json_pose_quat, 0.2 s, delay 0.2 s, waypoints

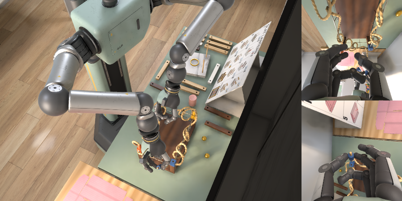R 589 -298 231, 35 -17 -92, -86 -44 -25, 11, tips 0 -17 145, 23 24 147, 0 12 147, -23 -21 97. L 463 -134 231, 9 -43 -90, 98 19 0, 14, tips 0 16 145, 23 -19 147, 0 -16 147, -23 22 97. Base. Camera 928 -590 1442, -40 34 -85, 72 69 -6
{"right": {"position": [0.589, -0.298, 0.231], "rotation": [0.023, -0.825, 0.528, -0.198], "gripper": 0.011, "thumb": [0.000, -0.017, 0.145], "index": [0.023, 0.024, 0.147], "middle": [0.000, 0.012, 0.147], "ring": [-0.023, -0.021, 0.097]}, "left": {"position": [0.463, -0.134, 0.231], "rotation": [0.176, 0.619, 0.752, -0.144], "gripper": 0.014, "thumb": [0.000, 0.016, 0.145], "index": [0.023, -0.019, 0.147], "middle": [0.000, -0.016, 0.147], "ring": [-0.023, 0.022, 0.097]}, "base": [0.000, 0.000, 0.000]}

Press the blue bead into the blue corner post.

{"right": {"position": [0.588, -0.306, 0.241], "rotation": [0.023, -0.825, 0.529, -0.197], "gripper": 0.000, "thumb": [0.000, -0.009, 0.142], "index": [0.023, 0.025, 0.146], "middle": [0.000, 0.002, 0.143], "ring": [-0.023, -0.021, 0.098]}, "left": {"position": [0.463, -0.135, 0.230], "rotation": [0.175, 0.615, 0.755, -0.144], "gripper": 0.015, "thumb": [0.000, 0.017, 0.145], "index": [0.023, -0.020, 0.147], "middle": [0.000, -0.017, 0.146], "ring": [-0.023, 0.022, 0.098]}, "base": [0.000, 0.000, 0.001]}
